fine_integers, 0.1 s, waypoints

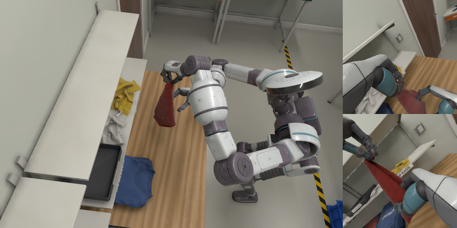R 703 25 1072, 45 86 -24, 89 -46 1, 31, tips 22 33 153, 30 83 155, 6 85 154. L 740 0 1243, 7 -5 -100, -85 52 -9, 0, tips 22 -52 151, 30 -71 153, 6 -68 152. Base. Camera 713 890 2194, 1 -59 -81, -99 -10 7
70294,2525,107235,-17672,-10842,-13869,3113,2153,3263,15304,2992,8341,15462,583,8492,15413,73982,2,124333,-15077,27055,-1191,0,2196,-5195,15060,2971,-7064,15338,633,-6844,15246,0,0,0

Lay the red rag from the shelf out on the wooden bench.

70345,2028,106235,-17555,-11156,-13581,2753,2153,3447,15299,2993,8118,15398,584,8375,15415,74018,61,124322,-15012,27084,-1181,0,2415,-6778,14432,2925,-5796,14824,653,-6492,15056,-24,-47,0
